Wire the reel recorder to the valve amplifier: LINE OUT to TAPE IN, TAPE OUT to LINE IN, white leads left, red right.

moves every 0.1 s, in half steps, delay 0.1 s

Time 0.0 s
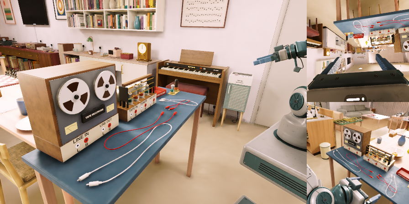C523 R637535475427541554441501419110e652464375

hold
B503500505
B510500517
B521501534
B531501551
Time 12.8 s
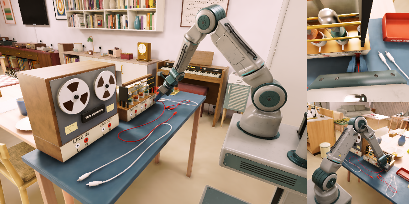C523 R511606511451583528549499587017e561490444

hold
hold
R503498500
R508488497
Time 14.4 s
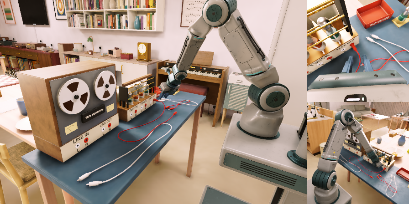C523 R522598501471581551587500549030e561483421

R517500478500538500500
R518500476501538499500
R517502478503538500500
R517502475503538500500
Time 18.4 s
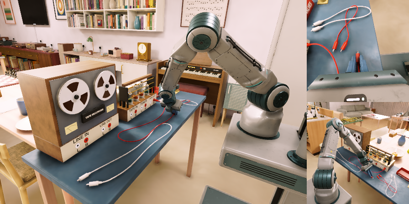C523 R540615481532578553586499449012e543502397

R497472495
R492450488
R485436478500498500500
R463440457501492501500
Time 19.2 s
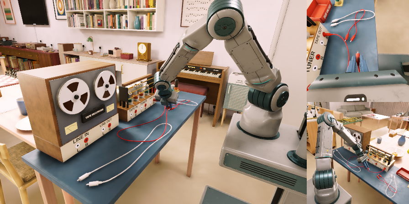C523 R527599465521579558594500466012e556491385

R443502441500462500500e519496469
R443502444500462500500e518496473
R443502444500462500500e517498472
R443502441500462500500e514500472
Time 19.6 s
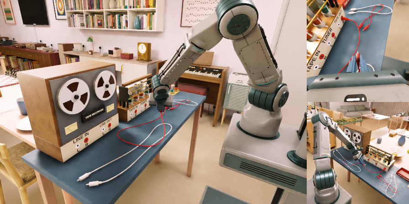C523 R516599455507579561599499489012e559491380

R444502440500464500500e514500475
R446502441499464501500
R444502440499462501500
R443500441500462500500
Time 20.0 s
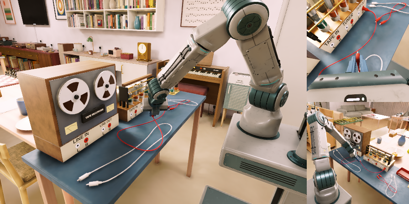C523 R505600443491579561599500515012e562491375

R444502440500462500500
R444502440500462500500
R445502438499462501500
R444502440500462500500
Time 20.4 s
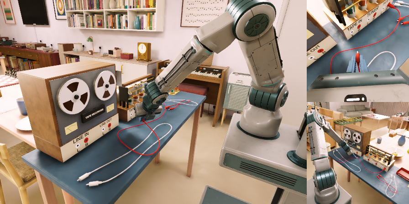C523 R493600430474579556591499542012e564491371

R447502439500462500500
R445502438500462500500
R447502437499464501500
R445502438499464501500
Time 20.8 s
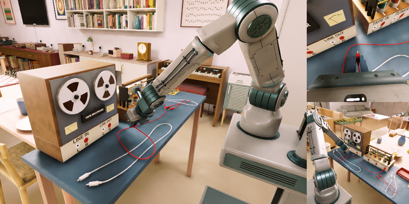C523 R480600415459579546574500567012e564493369

R445502438500462500500
R442502433500462500500
R438502429499464501500
R430504425499474501500
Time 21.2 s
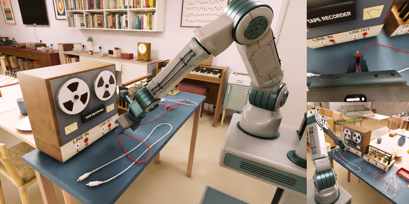C523 R468601401448578534554500584012e561494371

R428508428500484500500
R429516445500492500500
R436520467
R451520492
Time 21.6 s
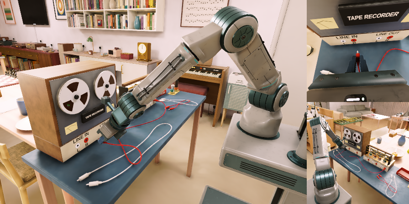C523 R453604389446579530547500588012e553502372

R468518506
R486510509
hold
hold
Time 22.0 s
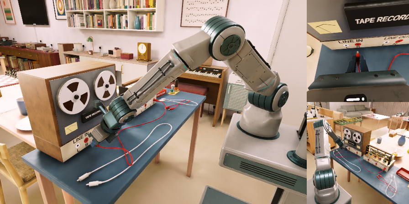C523 R449606390445578529547500588012e550505374

hold
R500500500
Re498498506
hold
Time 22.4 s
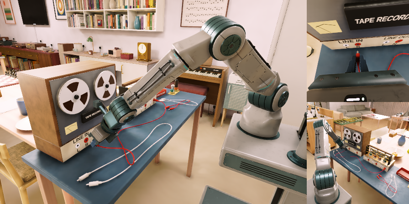C523 R449606390445578529547500588012e550505373

R496500504
R491500508
R487500512
R485498511
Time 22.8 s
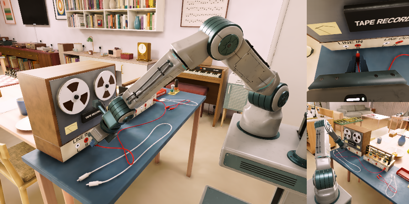C523 R447606392445578529547500588012e548505376

R486498509
R486500509
R486502509
R485502508
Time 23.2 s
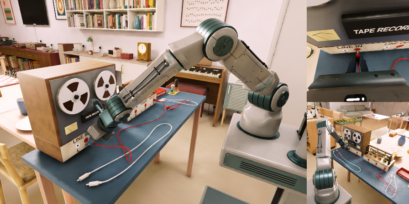C523 R444606393445578529547500588012e546507378

R486502509
R486502509
R482500511
R477500511500500503500
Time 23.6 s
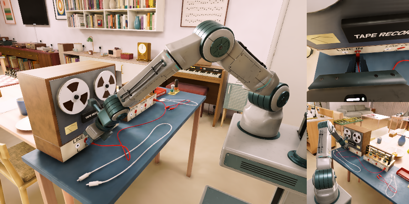C523 R443606394446579529547500588012e545508379

R481502510
R484502509
hold
hold
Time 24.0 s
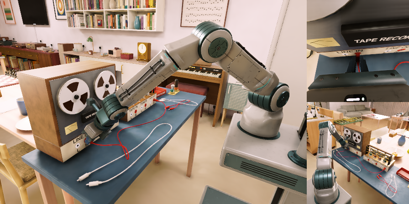C523 R442606395446579529547500588012e544508381

R484504509
R482504511
R482504511
hold
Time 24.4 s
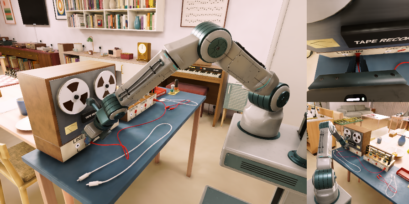C523 R442606395446579529547500588012e544508381

hold
R486502506
R492502503
R496500499
R500498497
R501498499
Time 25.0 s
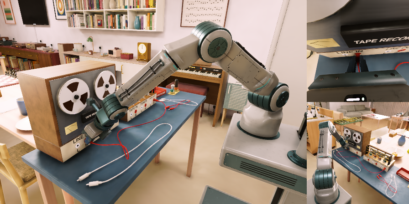C523 R442606395446579529547500588012e544508380

hold
R501498499
hold
R503498497500500500519
hold
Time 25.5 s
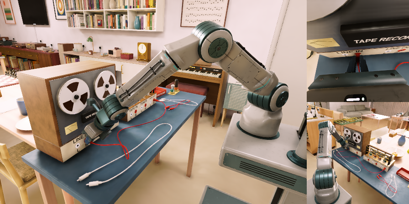C523 R442606395445578529548500588012e545508380

hold
R500500500
R501498501
R506488500
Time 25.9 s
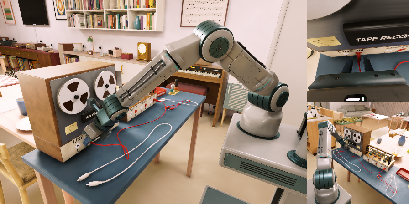C523 R442606394445578529547500588031e545508379

R512476495500498500500
R516470488500488500500
R517470481501476501500
R514478478500468500500
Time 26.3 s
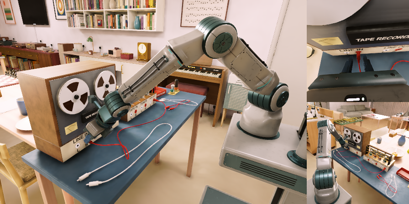C523 R444602393444578527544500590031e547504380

R511486472500464500500
R507490471500462500500
R505494467500460500500
R505496467499462501500
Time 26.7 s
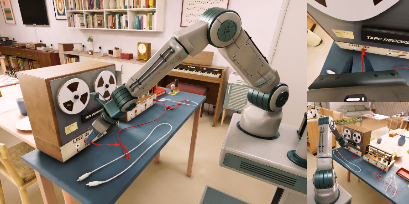C523 R447598387439578513521500598031e550497385

R507498468499462501500
R505500467500460500500
R504500469500460500500
R504500469499462499500
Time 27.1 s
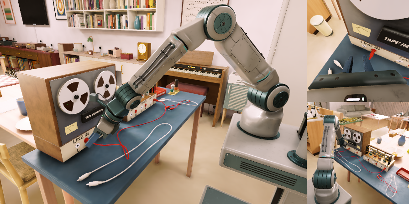C523 R448598380438578493489499599031e549495399

R506502466499462499500
R505502467499462501500
R505502467499460501500
R505500467499460501500
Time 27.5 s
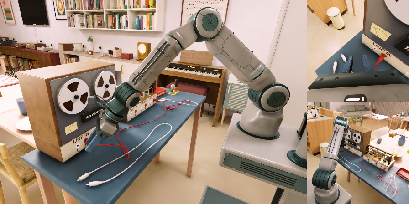C523 R449599374441578479465500594031e546497412

R505500470499462501500
R505502467500462500500
R506502466500462500500
R505502470497464500500
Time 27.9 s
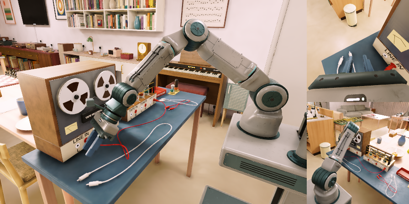C523 R450599366451578462438499578031e540511434

R507502468497468500500
R507502468500478500500
R504502469500490500500
R504502477500496500500
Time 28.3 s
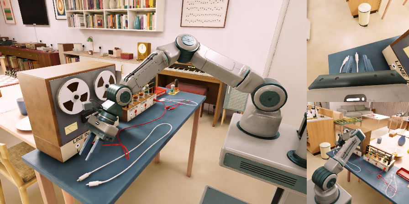C523 R451600360459578453425500566031e537519440

hold
hold
hold
R499512501
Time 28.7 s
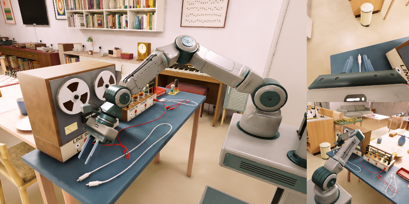C523 R452600357460578452423500564031e536520439

R499526501
R497544500
R496552499
R494550498
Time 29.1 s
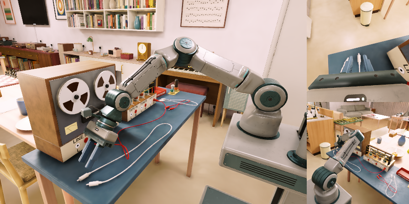C523 R451606358460578452423500564031e534524438

R494540495
R496528496
R499520499
R500510500
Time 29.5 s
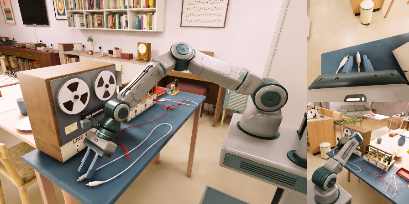C523 R450614357460578452423500564031e533527436

hold
hold
R501500501
R501500501500500500470
hold
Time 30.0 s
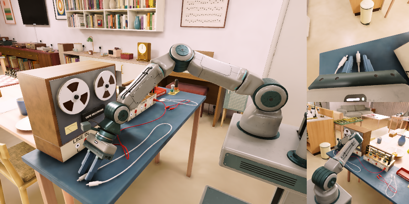C523 R450615357460578452423500564031e532528436

hold
hold
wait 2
R503484503e504490504
R504472504500504500500e510476504
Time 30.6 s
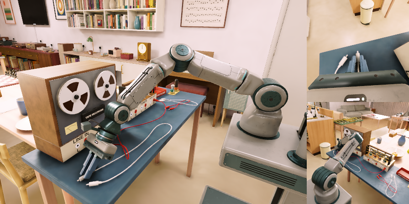C523 R450615357460578452423500564012e532528436

R505464507500514500500e513452485
R505468507501524499500e517432459
R502472507501532499500
R500476508500536500500
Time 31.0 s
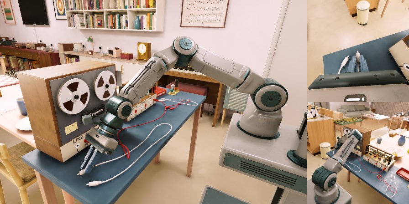C523 R451609358456578456430500571012e535519433

R501476511500538500500
R501476514501540499500
R500478518501540499500
R498480520501540501500
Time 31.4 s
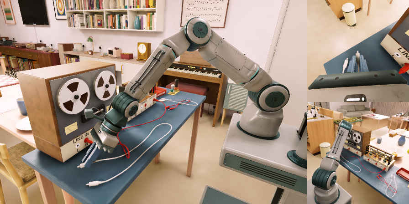C523 R451603361445578472455500589012e543500408

R497484524501540501500
R496486529500540500500
R495494533500540500500
R495498533500540500500
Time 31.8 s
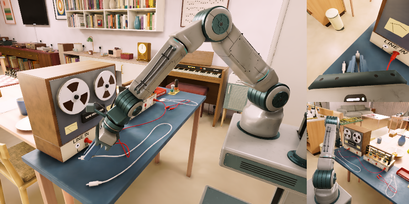C523 R450600365439578486478500598012e549496393

R496500529503540500500
R496504531503540500500
R495506530500540500500
R495508530500540500500
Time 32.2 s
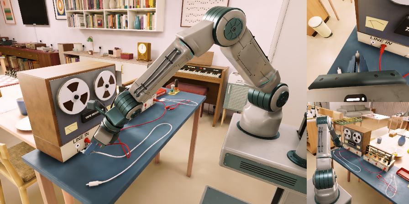C523 R449600372437578504507500600012e552498380

R492508530500540500500
R489510528500538500500e491528474
R485514526500534500500e483534483
R480518525501530501500e477538490
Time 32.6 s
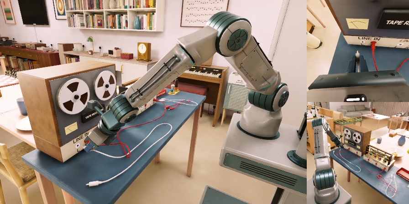C523 R447602378442578523538500593012e551505371

R476520521501518501500e476534500
R476518518e478526507
R485512511e486516506
Re496506502
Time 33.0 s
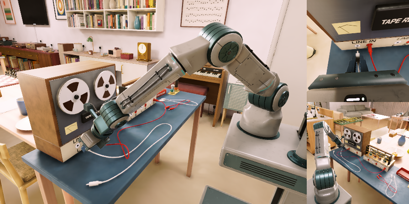C523 R442606383444577530548500588012e547510372

hold
hold
R495498506
R489496509
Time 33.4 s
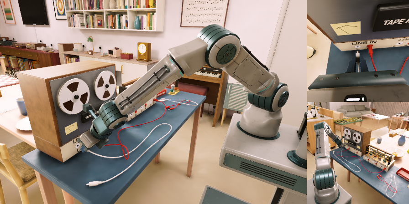C523 R442606382444577530547500588012e547511372

R485498511
R484502509
R485502508
R484500509
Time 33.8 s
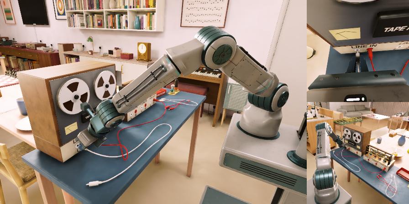C523 R439606384444577530547500588012e545512374

R484498509
R481500510
hold
R485500508
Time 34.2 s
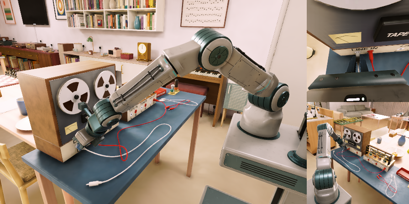C523 R438606385446578530548499588012e543513376

R485500508
hold
R485500508500500503500
R484500509
